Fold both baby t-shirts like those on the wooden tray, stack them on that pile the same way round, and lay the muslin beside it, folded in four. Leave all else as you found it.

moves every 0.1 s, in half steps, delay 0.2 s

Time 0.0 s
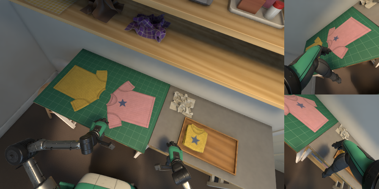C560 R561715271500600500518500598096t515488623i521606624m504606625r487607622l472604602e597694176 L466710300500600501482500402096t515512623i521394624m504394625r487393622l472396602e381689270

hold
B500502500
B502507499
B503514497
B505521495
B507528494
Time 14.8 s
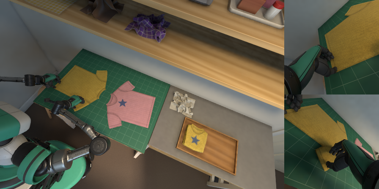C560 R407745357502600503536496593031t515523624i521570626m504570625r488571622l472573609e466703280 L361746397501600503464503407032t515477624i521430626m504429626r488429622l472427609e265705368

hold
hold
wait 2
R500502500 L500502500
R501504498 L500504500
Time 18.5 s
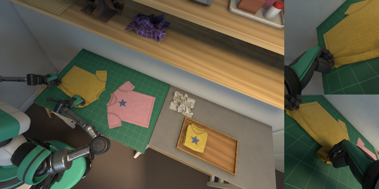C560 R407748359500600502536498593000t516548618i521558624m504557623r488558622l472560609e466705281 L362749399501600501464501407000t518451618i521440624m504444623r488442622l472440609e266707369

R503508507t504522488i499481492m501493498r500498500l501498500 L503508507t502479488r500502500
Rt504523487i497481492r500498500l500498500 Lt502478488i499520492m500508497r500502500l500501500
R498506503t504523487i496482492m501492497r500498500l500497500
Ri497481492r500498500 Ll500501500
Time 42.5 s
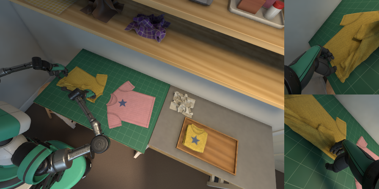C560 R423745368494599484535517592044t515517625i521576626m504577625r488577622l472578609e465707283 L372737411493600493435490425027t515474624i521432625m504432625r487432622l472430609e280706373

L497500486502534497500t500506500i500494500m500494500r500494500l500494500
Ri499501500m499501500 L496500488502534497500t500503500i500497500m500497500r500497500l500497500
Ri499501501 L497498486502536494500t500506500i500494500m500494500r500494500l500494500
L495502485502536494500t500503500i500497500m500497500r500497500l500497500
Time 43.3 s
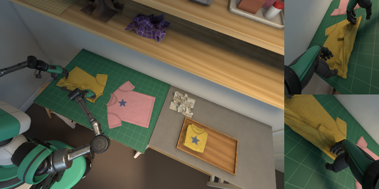C560 R423745369494599484535517592045t515517625i520577626m503577625r488577622l472578609e465707283 L371737405497600499406497466049t515485624i521421625m504421625r487420622l472418610e273711372

Rm501500501 L496506488499532497500t500504500i500496500m500496500r500496500l500497500
L497508491499528497500m500498500r500498500l500498500
L498508492499526497500
Ri501500499 L498508492498526499500
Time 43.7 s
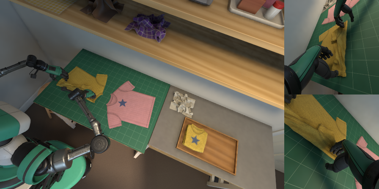C560 R423745369494599484535517592044t515517625i521577626m504577625r488577622l472578609e465707283 L370738403500600500401500490059t515490624i521417625m504416625r487416622l473414610e272713372

L497506493500524500500
Rm500501500 L499508494500520500500
L499512497500516500500
L499518497500516500500
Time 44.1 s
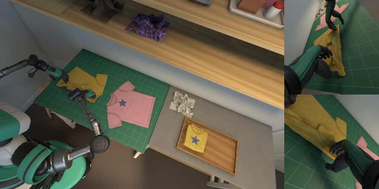C560 R423745369494599484535517592044t515517625i521576625m504576626r488577622l472578609e465707283 L369739401501600500400501509062t515491624i521415625m504415625r487414622l472413610e273715372

Rm500501500 L498528499500514500500
Ri499501501 L500530500500510500500e500506500
L500518500
hold
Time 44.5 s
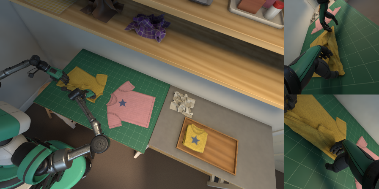C560 R423745369494599484535517592044t515517625i522576625m504576625r488577622l472578609e465707283 L369743401501600500402501520062t515491624i521415625m504415625r487414622l472413610e274717372

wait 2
Rm499501500 L500500500
L500502500
L500504500
L500506500
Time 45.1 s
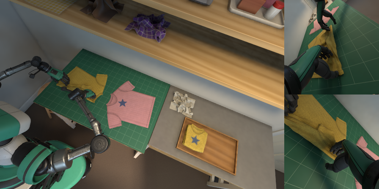C560 R423745369494599484535517592044t515517625i521576626m504577625r488577622l472578609e465707283 L369746401501600500403501522062t515491624i521415625m504415625r487414622l472413610e274717372

Ri501500500 L501506498
L501506498
L500506500
Rm501500501 L500506500
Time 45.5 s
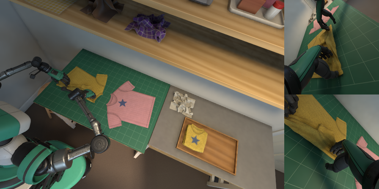C560 R423745369494599484535517592044t515517625i521576626m503577625r488577622l472578609e465707283 L369747401501600500403501522062t515491624i521415625m504415625r487414622l472413610e274718372

L500504500
Rm501500500 L500504500
L500506500
L498506499
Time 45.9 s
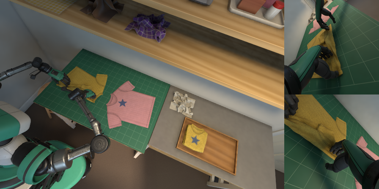C560 R423745369494599484535517592044t515517625i521576626m504576626r488577622l472578609e465707283 L369748401501600500403501522062t515491624i521415625m504415625r487414622l472413610e274718372

Ri499500499 L500506500t500498500i500501500r500503500l500503500
Lt501493500i500504500m500501500r500506500l500506500
L504504498t501488499i500507500m500503500
Rm499500500 L506504499t501480498i500510500m500505500r500504500
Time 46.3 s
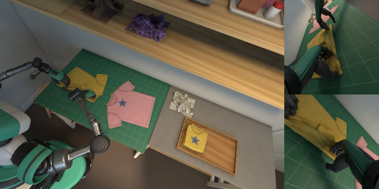C560 R423745368494599484535517592044t515517625i521576625m505576625r488577622l472578609e465707283 L369749401501600500403501522061t515491624i521415625m504415625r487416622l473415610e274718372

L506506499t501477496i500512499m500508500r500504500l500503500
Ri500500501 L504506498i500511499m500508500r500505500l500504500
L503504499t501492499i500508499m500508500r500507500l500507500
Rm500500501 L503504499t500501501i500504500m500507500r500507500l500507500
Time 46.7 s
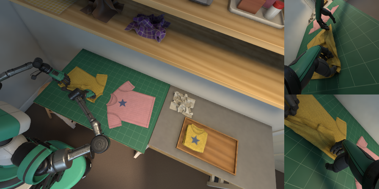C560 R423745368494599484535517592044t515517625i521576625m504576625r488577622l472578609e465707283 L371749400501600500403501522031t516469622i521426625m504420624r487422622l473420610e274719372

L503506499t500504502i500501500
L503506499t499507502i500498501m500502501r500501500l500501500
Ri501501500 L503506499t499510502i500496501r500498500l500498500
L504506501t499511502i500495501r500497500l500497500
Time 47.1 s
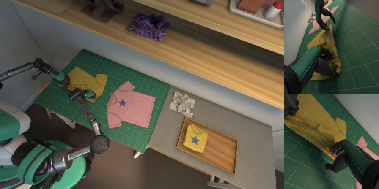C560 R423745368494599484535517592044t515517625i521576626m504576626r488577622l472578609e465707283 L371749400502600500403501522024t516468622i521432624m504426624r487429622l472427610e275719373

L504506501t500506501i500498500m501502501r501500500l500499500
L506506499t500503501r500501500
Lt500499500i500502500m500502501r500503500l500503500
Rm500501500 L504506498t500494499m500499501r500505500l500505500
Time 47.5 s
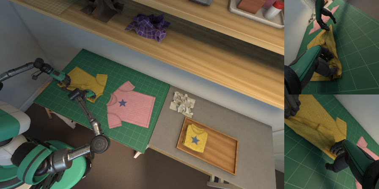C560 R423745368494599484535517592044t515517625i521576625m504576626r488577622l472578609e465707283 L372749400502600500402501522034t515477624i521428625m504429624r488427622l472425610e276719373

L506506499t501485497i500506499m500501500
Rm501501499 L506506499t502478494i500510498m500503500l500504500
L506504499t502480494i500510498m500503500r500502500
L504504498i500508498m500503500r500503500l500503500
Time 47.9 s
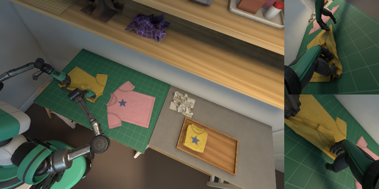C560 R423745368494599484535517592044t515517625i521576625m504577625r488577622l472578609e465707283 L373749400501600500402501522022t515469623i521433625m504432623r488432622l472430610e277719373

L504504498t501493498i500506499m500503500r500504500l500504500
Ri499500500 L506504499t500494499m500503500r500504500
Rm499500501 L506506499t500493498i500506499m500503500r500503500l500503500
L506506499t500492497m500503500r500503500l500503500
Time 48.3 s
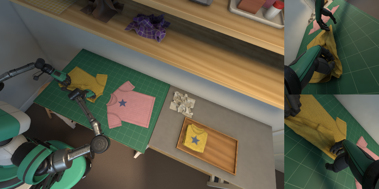C560 R423745368494599484535517592044t515517625i521576625m505577625r488577622l472578609e465707283 L374749399501600500403501522004t517457620i521440623m504436623r488436622l472434610e277719373

L506504499t501491497i499507498m500503500r500503500l500503500
L506506499
Rm500499500 L507506497m500503501r500502500l500502500
Ri501500500 L508506498t501490496i500508497m500503500
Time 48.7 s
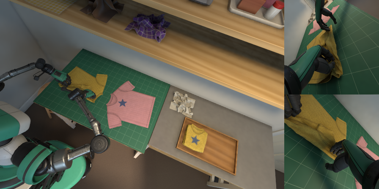C560 R423745368494599484535517592044t515517625i520576625m504577625r488577622l472578609e465707283 L375749399501600500403501522002t517457620i521441624m504438623r488440622l472438610e278719373

L508506498t501489496r500501500l500502500
Lm500502500r500501500
Lr500501500
L504504498t501488495i499508498m500502500r500501500
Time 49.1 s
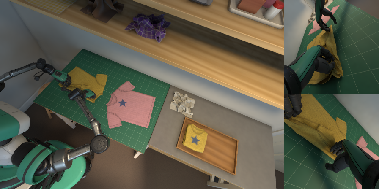C560 R423745368494599484535517592044t515517625i521576625m504576625r488577622l472578609e465707283 L376749399501600500402501522002t516457621i521442624m504441623r488441622l472440610e279719374

Lr500501500l500501500
Lt501487495r500501500
Li500508497m500502500r500501500
Lt501486495i500509497m500503500r500501500l501501500
Ri500501500 Lr500501500
Rm500501500 Lt501485494r500502500l500501500
Li499509497m501503499l500502500
hold
Li499510497
hold
L502498501t501484493m500504499r500501500
L502496501i500510496
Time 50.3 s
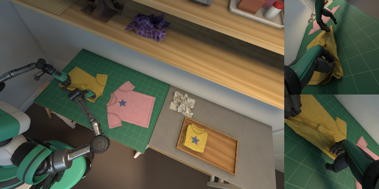C560 R423745368494599484535517592044t515517625i521577625m504577625r488577622l472578609e465707283 L376749399501600500402501522000t516458622i521443625m504442624r488445622l473443610e279719374

L503492502
Ri499500500 L502484504t502483493l500501500
L501480506499500502500
L503480507r500501500
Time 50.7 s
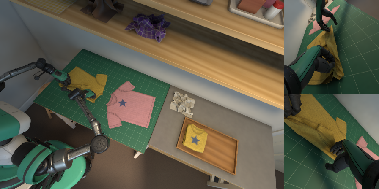C560 R423745368494599484535517592044t515517625i521576625m504576625r488577622l472578609e465707283 L376747399501600500402501522000t516457622i521445624m504443624r488446622l473444610e279718374

L505482510i499509497m500504499
Ri500500501 L507482519
L510484525t502484493l500501500
L515488529t502483493m500504498r500501500
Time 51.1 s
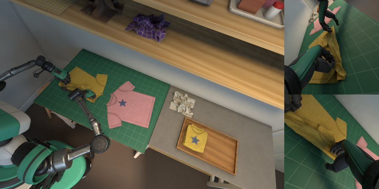C560 R423745369494599484535517592044t515517625i520576625m504576625r488577622l472578609e465707283 L376744401499600499403500522000t515457622i522446624m504443624r488447622l473444610e281717374

Ri501501500 L518492528i499508497
Rm500500501 L513500525i499509496
L509504523t501509504i499498501m500497502r500501500l500502500
L506504516t501505504i499503501m500501502r500505500l500506500
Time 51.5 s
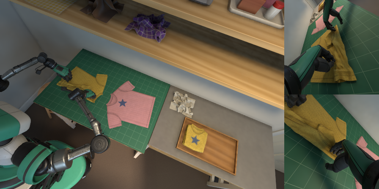C560 R423745369494599484535517592044t515517625i521576626m504576625r488577622l472578609e465707283 L378743407500600499403500522000t514452621i522446625m504446623r488448622l472445610e286716375

Lm500502502r500501500l500501500
Li500505500m500504501
Ri500501500m500501500 Lt501494498i500505498m500501499
R500494500500500500500t500496500i500506499m500505499r500504500l500505500 L501496503500498500500m500500499
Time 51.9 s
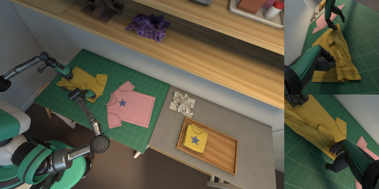C560 R423745369494599484535517592044t515517625i521576626m504576626r488577622l472578609e465707283 L379743410500600499403500522000t515458625i521447626m504446626r488450622l472449610e289716375

R502482501t500493500i500510499m501509499r500507500l501505500 L501486506500492500500t501498498i500499499m500498499r500497500l500497500
R502470504i500510499m500509499l501505500 L502478508500486500500t500504500i500498500m500497501r500495500l500496500
R501464506503500499500i500503500m500504500l500504500 L502472511500484500500t500509500i500493500m500493500r500492500l500493500
R502468508m500500501 L503474514500482500500t500507501i500496500m500496501r500495500
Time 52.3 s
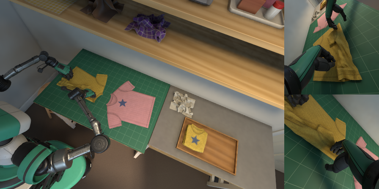C560 R423743369494599484535517592055t515513625i521583625m504582625r488582622l472583609e465706283 L380742411500600499402500518000t515457624i521446626m504446625r488448622l472446610e289715375

R502474511i500498501 L503478514503480499500t500509500i500493500m500493500r500493500l500494499
R506480516503498499500m500499500 L505484515503478499500t500504500i500497500m500498500r500497500
R509482523504498498500i500499500 L504490517500478500500t500507500i500494500m500494500r500493500l500493500
R513484532504498498500 L504496517500476500500t500503500i500497500m500498500r500497500l500496500
